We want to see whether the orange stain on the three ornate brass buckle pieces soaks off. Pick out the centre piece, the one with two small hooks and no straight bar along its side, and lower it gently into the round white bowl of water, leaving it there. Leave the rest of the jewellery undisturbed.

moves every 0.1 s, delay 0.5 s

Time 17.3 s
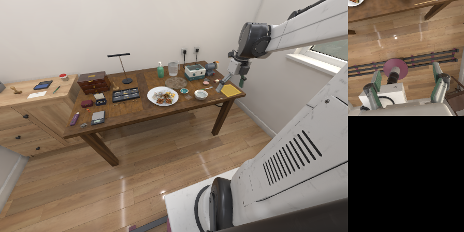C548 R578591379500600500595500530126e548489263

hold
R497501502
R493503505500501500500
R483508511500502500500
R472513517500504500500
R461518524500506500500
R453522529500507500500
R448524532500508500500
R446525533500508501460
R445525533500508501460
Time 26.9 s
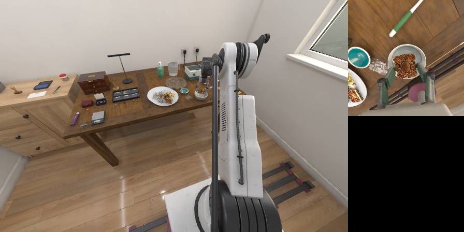C548 R565653464500600500597500477062e554542349

R500515500
R500513500
R500511500
R500509500
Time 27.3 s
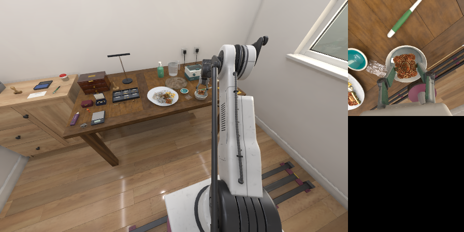C548 R566657464500600500597500477062e555544350

R500508500
R500506500
hold
hold
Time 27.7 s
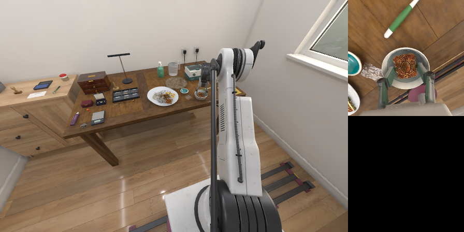C548 R566663464500600500597500477062e555547351

hold
hold
R500500500501500499510
R500500500501500499506
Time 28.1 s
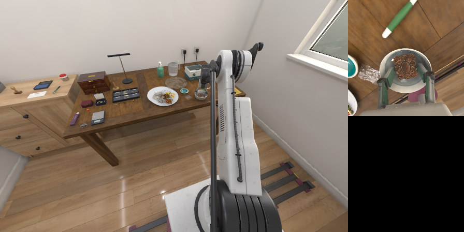C548 R566666464500600500597500477062e555549352

hold
R500500500500500500500
R500498500
R500494500
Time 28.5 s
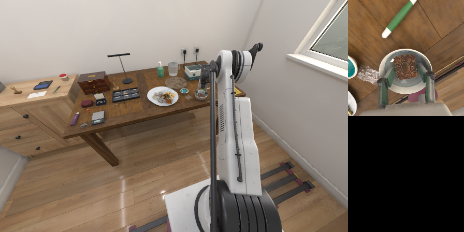C548 R566666464500600500597500477062e555549352

R500485500
R500474500
R500462500500500500521
R500450499
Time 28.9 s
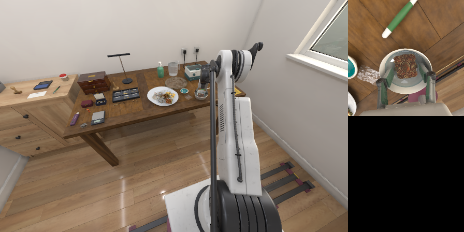C548 R566666464500600501597500477068e555548352

R500445499
R500444499
R500453500
R500465500
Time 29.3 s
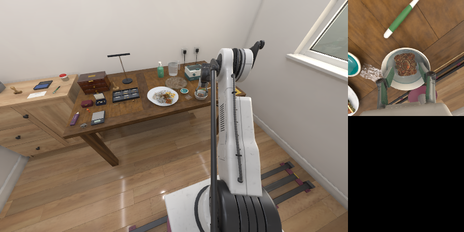C548 R566662464500600500597500477069e555546351

R500479500
R500490500
R500496500
hold
